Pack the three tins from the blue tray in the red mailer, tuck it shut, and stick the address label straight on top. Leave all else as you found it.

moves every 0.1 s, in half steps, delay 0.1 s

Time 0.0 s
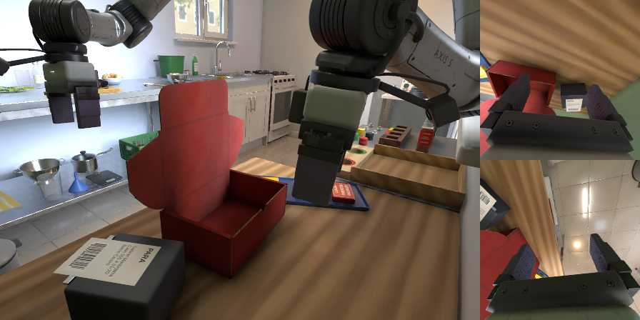C522 R419536386502599490419507559094e419484472 L523537329492600503457499410094e597509366

hold
R500494500 L500494500
R500480500e500482500 L500480500e500482500
R500464500e500464500 L500466500e500464500
R498458499e500456500 L498458499e500456500
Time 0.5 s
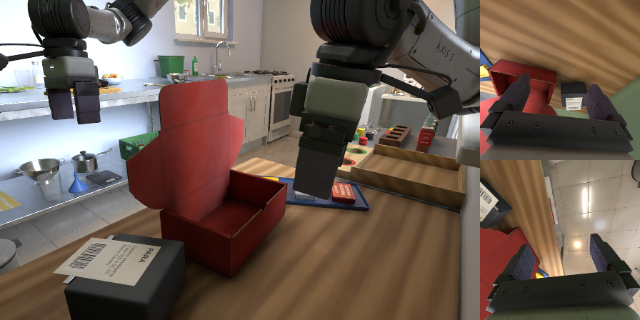C522 R419533386502599490419507559094e419482472 L523534329492600503457499410094e597508366

R500466500e503460499 L500464500e500460500
R500478500e502474501 L500476500e502472501
hold
hold
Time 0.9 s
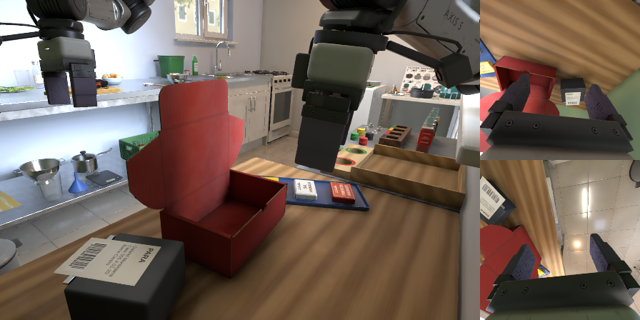C522 R419526385501599490419507559094e419474472 L523528329492600503457499410094e597500366

hold
R500498500
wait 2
L500500500500502500500
L500502500500506500500
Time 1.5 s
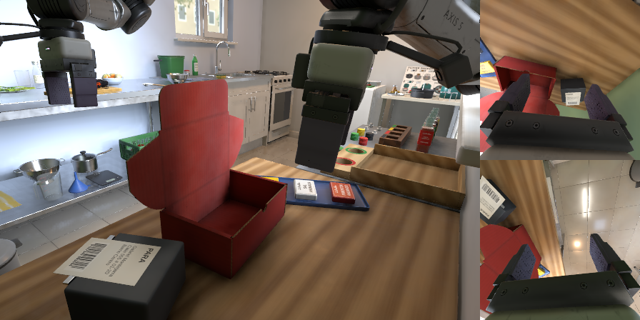C522 R419526386502599490419507559094e419474472 L523528329492600503457499410094e597500366

L499504502497510501500e499500502
L497506501496514500500
L496506502496518500500e498502503
L497506501496522500500
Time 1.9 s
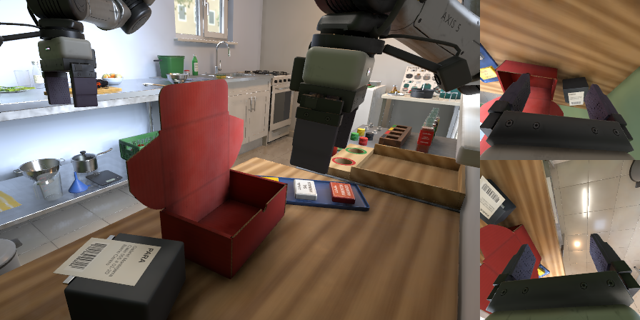C522 R419526386502599490419507559094e419474472 L523529329492600502449498414094e597500366

L496508502496526500500e499502506
L496510502496530500500e497502508
L492512505493534500500e499502506
L493514503493540500500e500502504
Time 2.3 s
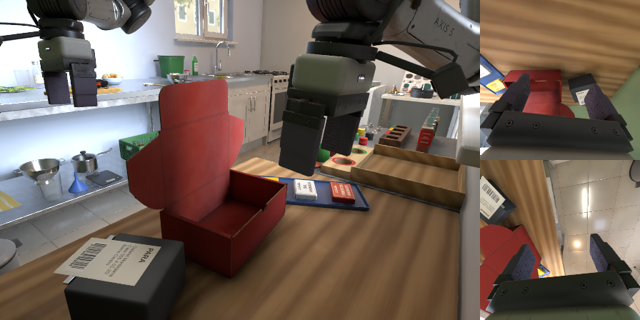C522 R419526386501599490419507559094e419474472 L522531330493600500432495427094e596500366

L495514504492544497500e500502504
L492514505492546497500e500502504
L491516506489548498500e500502504
L492516505489552498500e500502504
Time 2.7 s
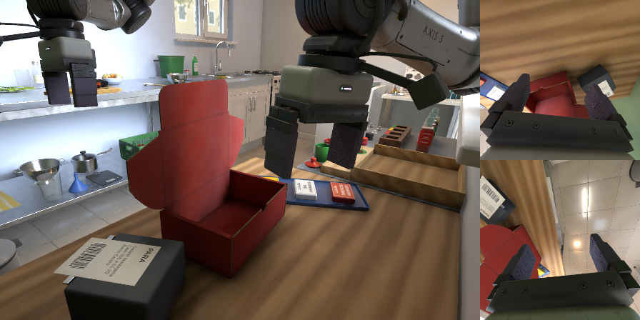C522 R419526386502599490419507559094e419474472 L520534330493600496412492454094e596500367

L492518505490556496500e499502506
L491518506489558495500e499502506
L490518508487562494500e499502506
L492518509488564493500e499502506
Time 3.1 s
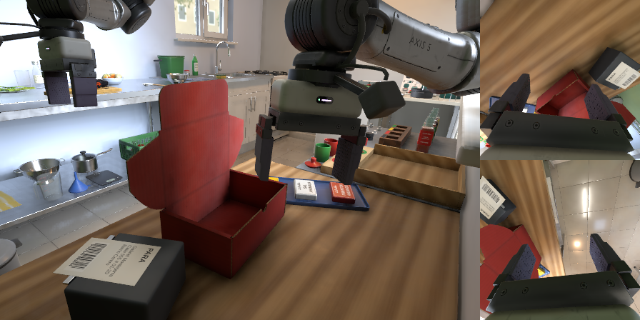C522 R419526386501599490419507559094e419474472 L518538332493599490400493495094e596501368

L490520508488566493500e499502506
L490520508486570492500e500502507
L492520509487572490500e500502507
L491520511486572489500e500502507
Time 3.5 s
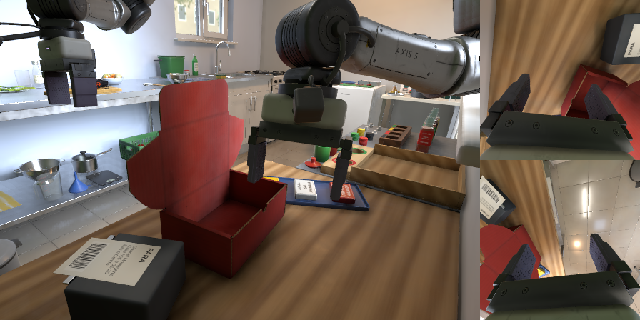C522 R419526386502599490419507559094e419474472 L516542334493599485411501545094e596501370

L488518511486572489500e499502506
L490518513485574486500e497502508
L491518511485576486500e499502509
L490520513485576486500e500502507
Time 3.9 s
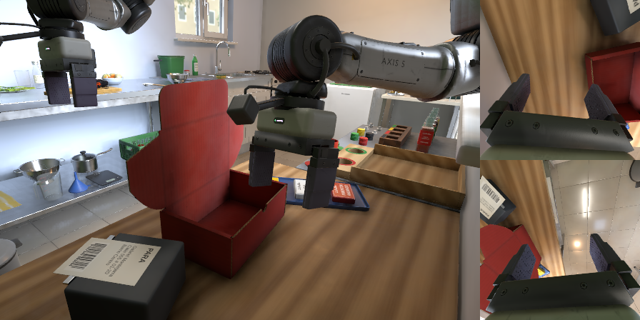C522 R419526386502599490419507559094e419474472 L514546336492597478449515585094e596502371

L490518513484574483500e499502506
L489516514483574482500e497502508
L487516513484574483500e497502508
L489518514486574482500e497504508
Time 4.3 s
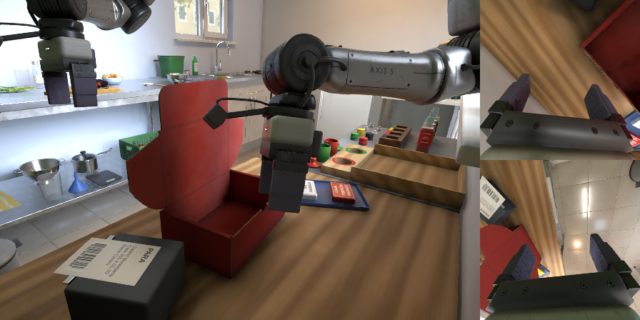C522 R419526386501599490419507559094e419474472 L512550339490595472504529596094e595502373

L489516514484572481500e499504506
L489514517484570481500e500502507
L491514515484570481500e500500507
L491514515482568479500e500500507
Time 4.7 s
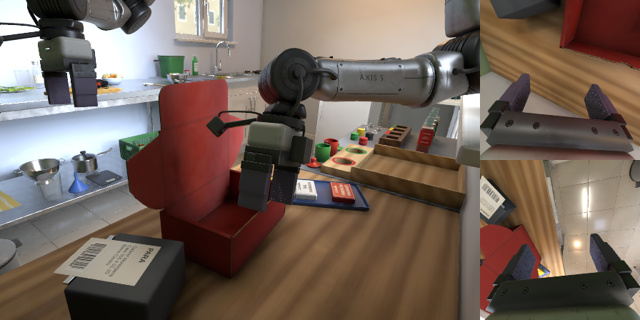C522 R419526386502599490419507559094e419474472 L509553342487593467556535575094e595503374

L491514515484564481500e500502507
L491512515484562481500e500502507
L493510515484560481500e501502506
L492510516484556483500e501502506
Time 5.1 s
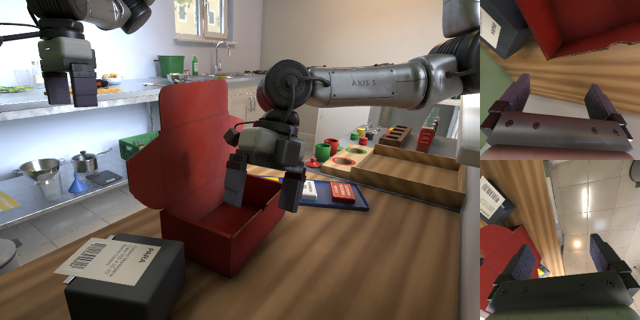C522 R419526386502599490419507559094e419474472 L507556345483591462589531535094e595503376

L492510514484552483500e501502506
L492510514484550483500e499500506
L493508512486546484500e500500504
L494506513488542485500e500500504
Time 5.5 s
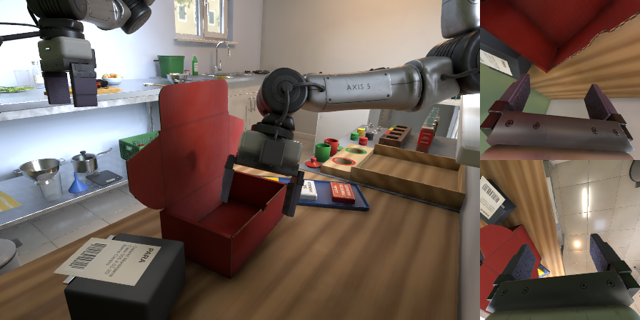C522 R419526386501599490419507559094e419474472 L505558349480589459598520495094e595503377

L495506511488538485500e500502504
L494506510489534488500e500502504
L494504510490530489500e501502503
L496504510492526490500e501500503
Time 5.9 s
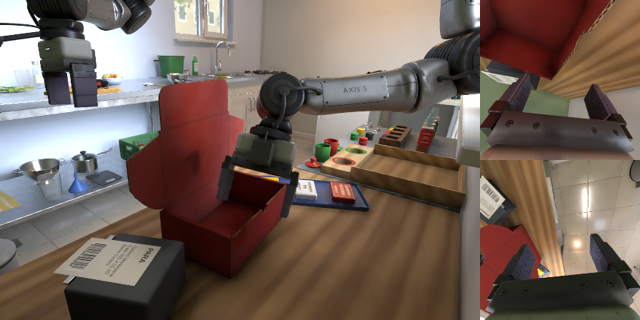C522 R419526386502599490419507559094e419474472 L504560351477587457594509466094e595503378

L496504507494522491500e501500503
L497502505494518494500e499500502
L498502503495512497500
L499502502497508498500
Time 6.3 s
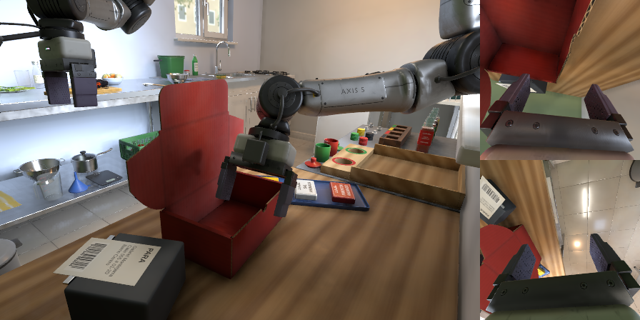C522 R419526386502599490419507559094e419474472 L504560352475587457588501452094e595503378

hold
L500500500
hold
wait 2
L499516502501500498497
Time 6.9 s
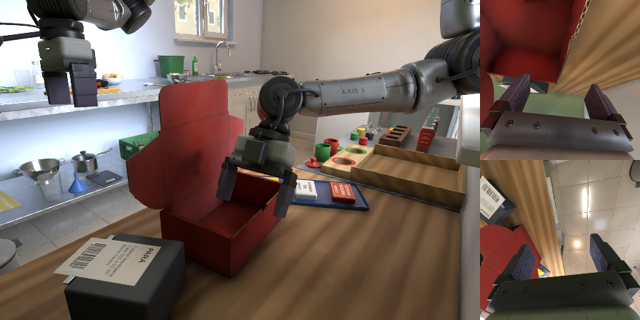C522 R419526386502599490419507559094e419474472 L503561353475586457586500450094e595503378

L500532504
L498542503
L499544502
L500538500500500500497
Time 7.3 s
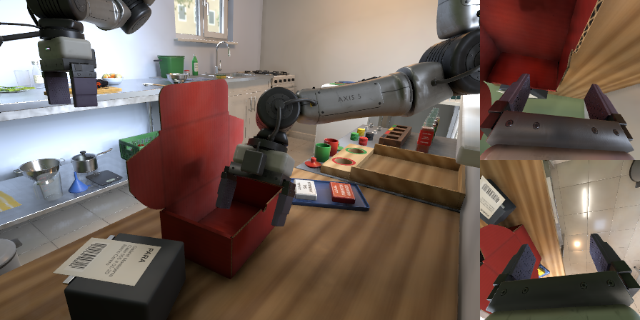C522 R419526386502599490419507559094e419474472 L503566353475587457586500450093e593504378

L502528501500500500497
L502514501500500500497e496502510
L500504500500500500497
L499500502500500500497
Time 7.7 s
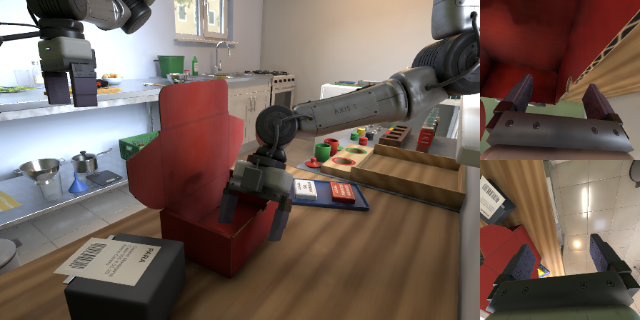C522 R419526386502599490419507559094e419474472 L503573353475587457587500450087e591504379

L500500500500500500497
L500500500500500500497
L500500500500500500497
L500500500500500500497
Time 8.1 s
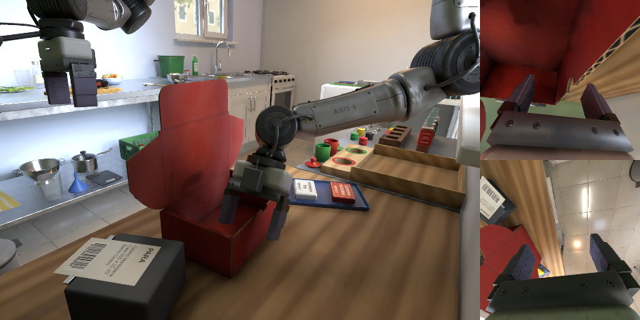C522 R419526386502599490419507559094e419474472 L503573353475587457587500450081e591504380

L500500500500500500497
L500500500500500500497
L500500500500500500497
L500500500500500500497
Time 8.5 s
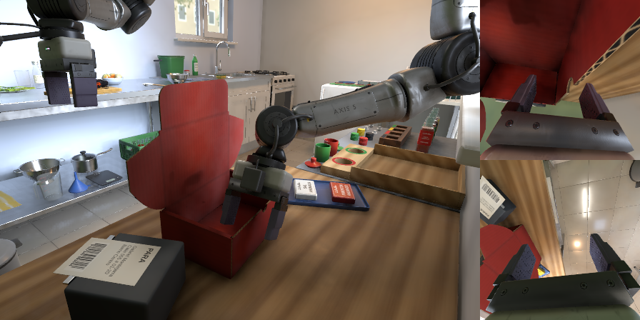C522 R419526386502599490419507559094e419474472 L503573353475587457587500450075e591504380

L500500500500500500497
L500500500500500500497
L500500500500500500497
L500500500500500500497
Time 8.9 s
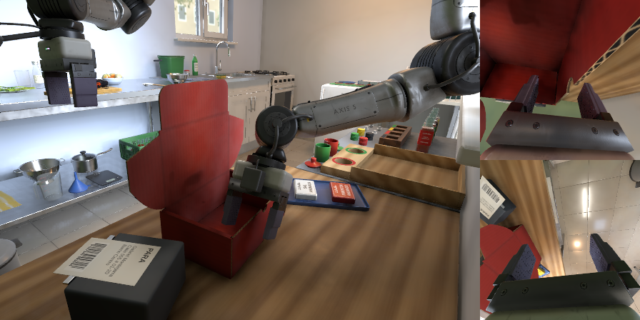C522 R419526386502599490419507559094e419474472 L503573353475587457587500450069e591504380

L500500500500500500497
L500500500500500500497
L500500500500500500497
L500500500500500500497
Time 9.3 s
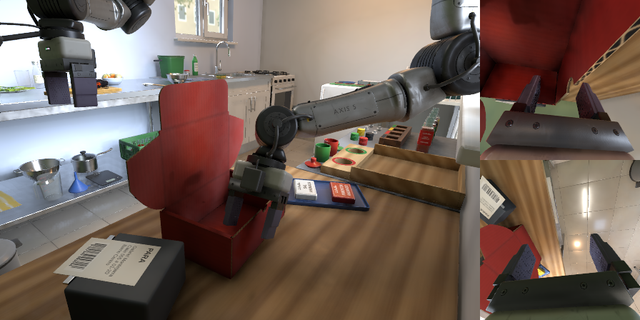C522 R419526386502599490419507559094e419474472 L503573353475587457587500450063e591504380

L500500500500500500497
L500500500500500500497
L500500500500500500497
L500500500500500500497
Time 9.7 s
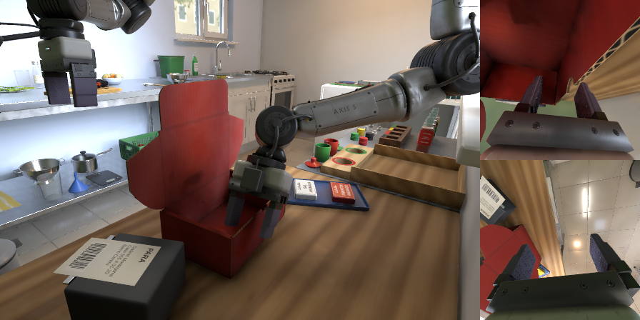C522 R419526386502599490419507559094e419474472 L503573353475587457587500450057e591504380

L500500500500500500497
L500500500500500500497
L500500500500500500497
L500500500500500500497
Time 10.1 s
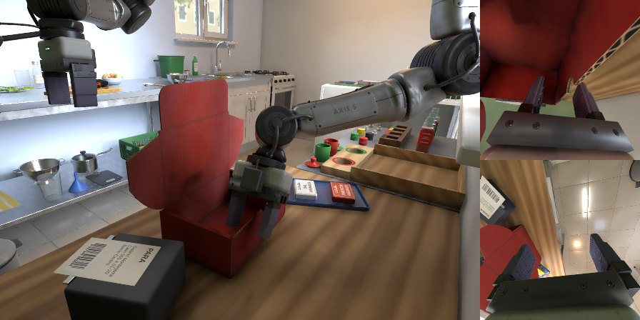C522 R419526386502599490419507559094e419474472 L503573353475587457587500450051e591504380

L500500500500500500497
L500500500500500500497
L500500500500500500497
L500500500500500500497
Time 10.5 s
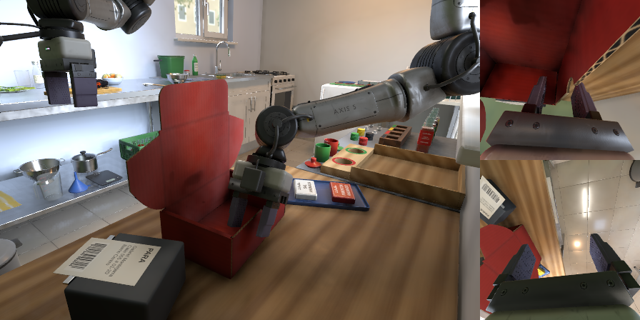C522 R419526386502599490419507559094e419474472 L503573353475587457587500450045e591504380

L500500500500500500497
L500500500500500500497
L500500500500500500497
L500500500500500500497
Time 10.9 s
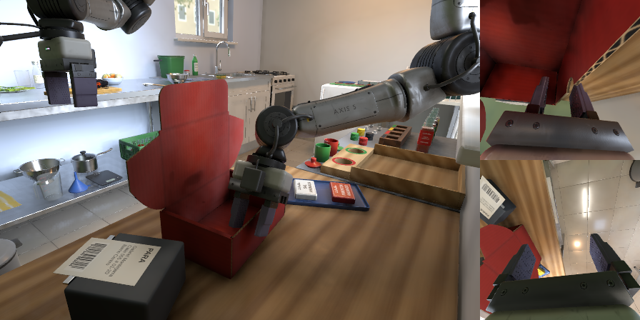C522 R419526386502599490419507559094e419474472 L503573353475587457587500450039e591504380

L500500500500500500497
L500500500500500500497
L500500500500500500497
L500500500500500500497
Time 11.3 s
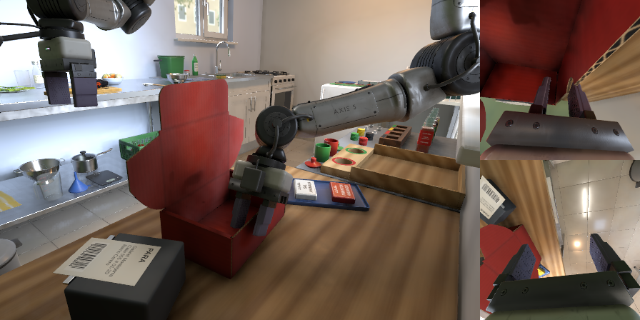C522 R419526386502599490419507559094e419474472 L503573353475587457587500450033e591504380

L500500500500500500497
L500500500500500500497
L500500500500500500497
L500500500500500500497
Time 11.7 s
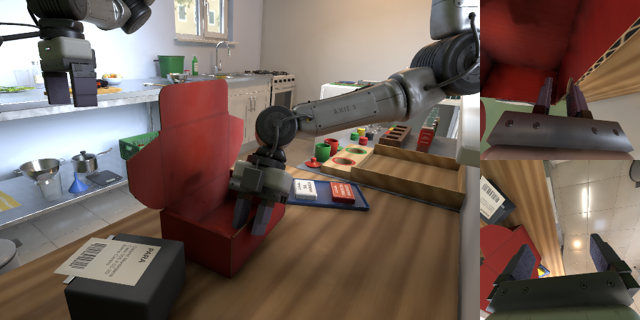C522 R419526386502599490419507559094e419474472 L503573353475587457587500450027e591504380

L500500500500500500497
L500500500500500500497
L500500500500500500497
L500500500500500500497
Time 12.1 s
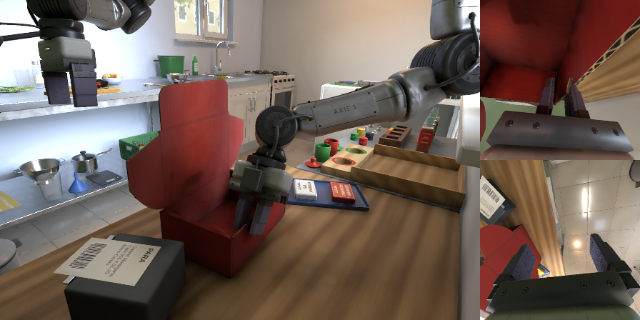C522 R419526386502599490419507559094e419474472 L503573353475587457587500450021e591504380

L500500500500500500497
L500500500500500500497
L500500500500500500497
L500500500500500500497
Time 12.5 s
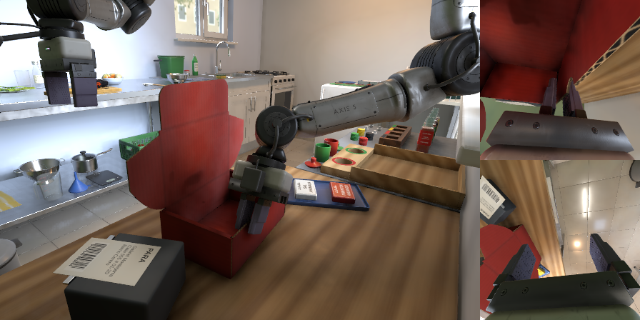C522 R419526386502599490419507559094e419474472 L503573353475587457587500450015e591504380

L500500500500500500497
L500500500500500500497
hold
L500500500500500500497
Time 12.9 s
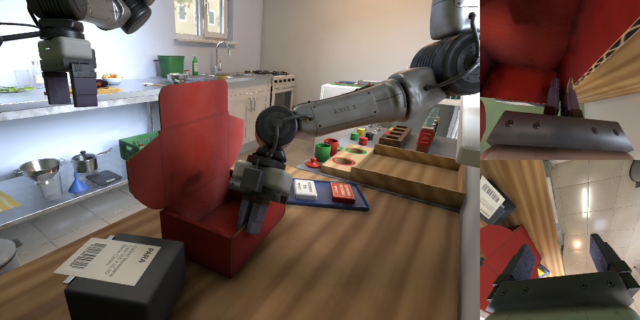C522 R419526386502599490419507559094e419474472 L503573353475587457587500450007e591504380

hold
hold
L494500501500496500500
L486500503500490500500
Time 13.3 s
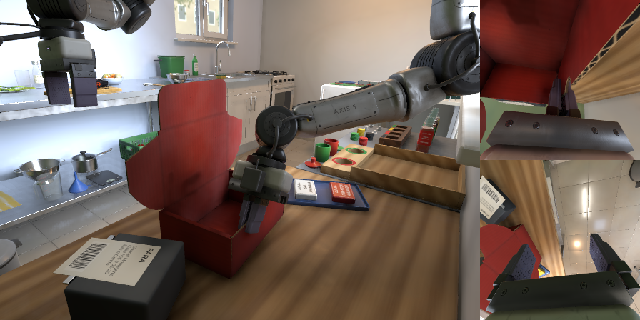C522 R419526386502599490419507559094e419474472 L503573353475587457587500450003e591504380

L479500508500482500500
L474500512500476500500
L477500514500474500500
L483500516500474500500
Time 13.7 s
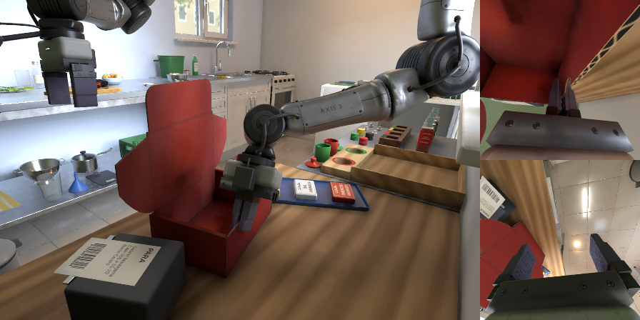C522 R419526386502599490419507559094e419474472 L499573355481587454592500461003e585505384

L491500518500472500500
L495500520502472501500
L499500521502474501500
L503500521500474500500
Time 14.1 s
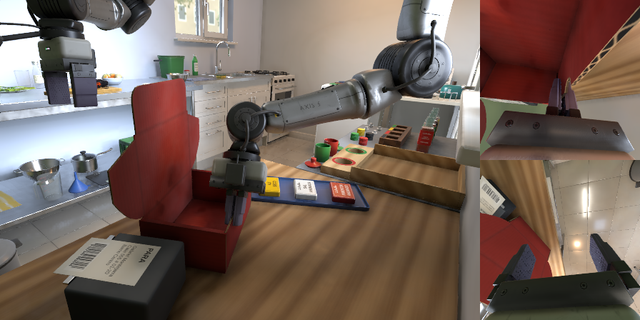C522 R419526386501599490419507559094e419474472 L497573358490587451598500481003e578506391

L510500522500474500500
L513500525500474500500
L519500526500474500500
L523500528502474501500
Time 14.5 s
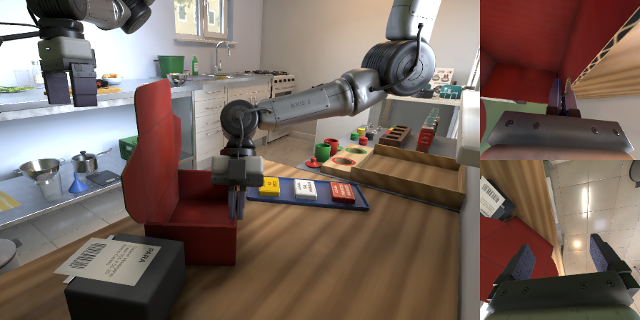C522 R419526386502599490419507559094e419474472 L499573363500586450600500500003e575506397

L529500530502474501500
L531500529501474498500
L527500524501480498500
L520500517500486500500
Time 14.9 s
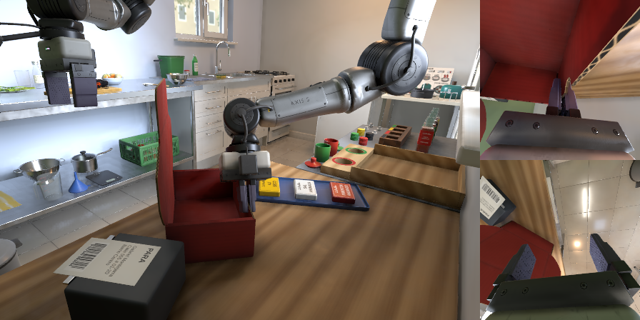C522 R419526386502599490419507559094e419474472 L504573370510586451598500520003e576506404

L514500508500492500500
hold
hold
L498500499500500500525
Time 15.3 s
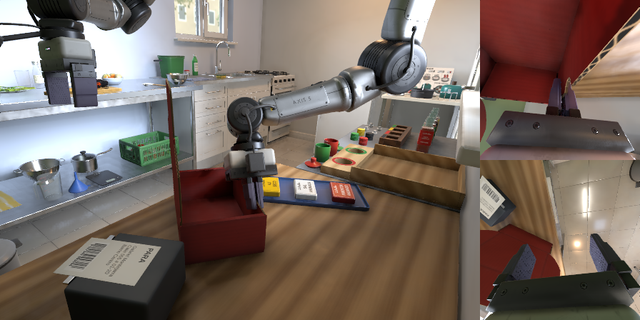C522 R419526386502599490419507559094e419474472 L507573372514586452596500527003e577505406

hold
hold
hold
hold
hold
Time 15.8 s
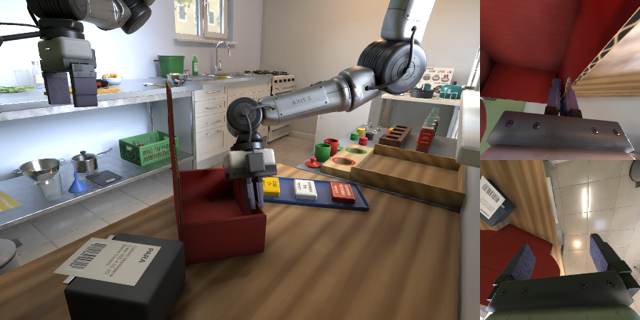C522 R419526386502599490419507559094e419474472 L507573372514586452596500527010e577505406

hold
hold
L500498500
L500492500
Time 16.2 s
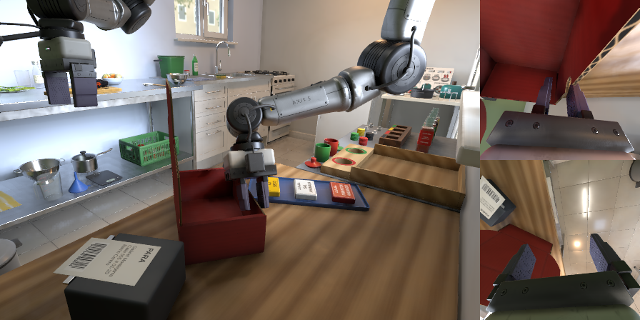C522 R419526386502599490419507559094e419474472 L507573372514586452596500527028e577505406

L502486501
hold
hold
L500500500
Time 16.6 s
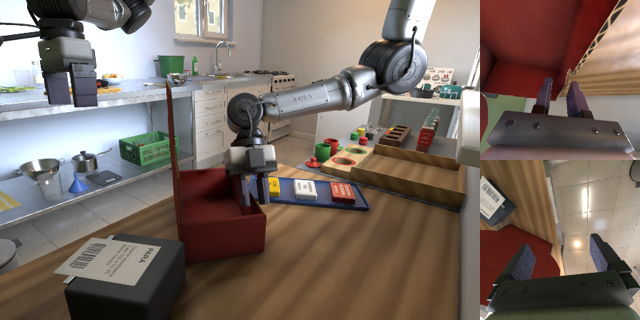C522 R419526386502599490419507559094e419474472 L507571372514586452596500527028e578505406

hold
R502500504 L500496500
R519498523 L500476500
R536498548 L501452498
R557498575 L503428492
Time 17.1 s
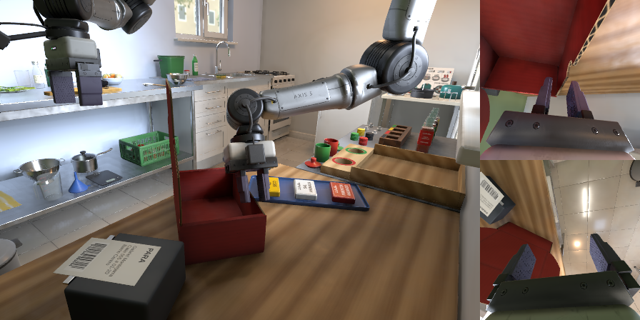C522 R422526389501599490419507559094e419474474 L507567372514586452596500527028e578505407

R570498593 L504418479
R577498600 L509430451
R580498599e513482586 L512448427e509502470
R586502593e518486577 L516466409498500499500
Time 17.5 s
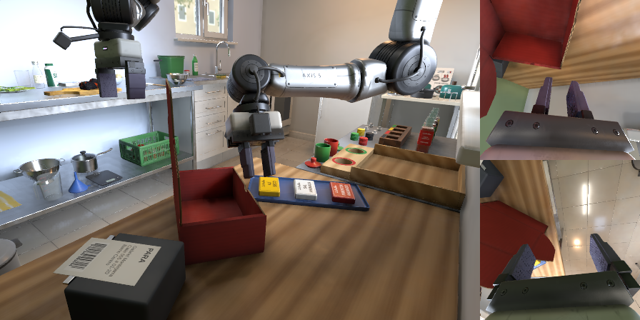C522 R437525409501599490419507559094e420471491 L509552365513587452596500526028e582506405

R589510588501500498480e523490566 L518478407
R595520578 L520482404497500498500
R603528566500498500500 L517482405
R609540549491494504500 L517484405497500501500
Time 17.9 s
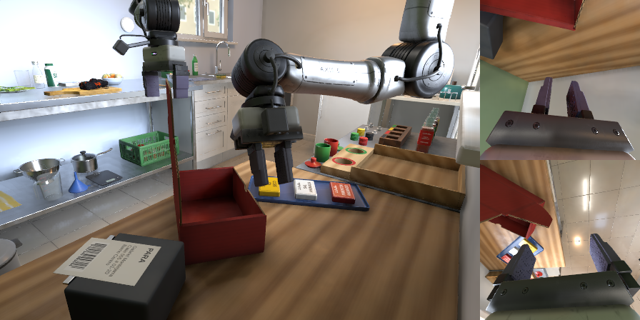C522 R457528427501599490419507559094e425469505 L513547344514586451596499526028e583506395

R608548534480488509500 L519484408497500501500
R608554520470480514500 L517486428
R606558507463476517500 L510490450
R607562498461474518500 L503496476
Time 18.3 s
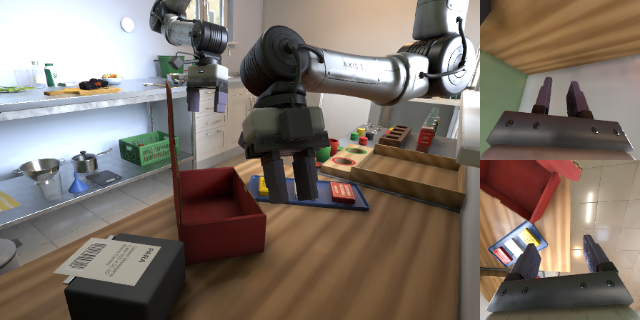C522 R480539433496596473413509548074e437476513 L516543327514585450596500526028e584505384

R606564493460472520500 L503500492498500499500
R605564490460472520500
R602564488458474519500
R599570481458474519500 L499500502
